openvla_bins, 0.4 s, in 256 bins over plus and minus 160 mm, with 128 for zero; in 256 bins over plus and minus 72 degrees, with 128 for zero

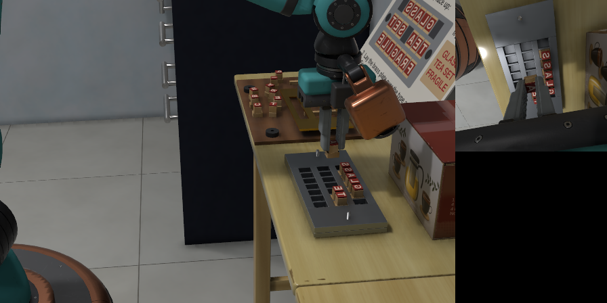R 169 -17 1137, 1 89 46, 99 -8 13, 14. Camera 606, -2 -89 -46

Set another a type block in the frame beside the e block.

129 146 126 128 129 129 0
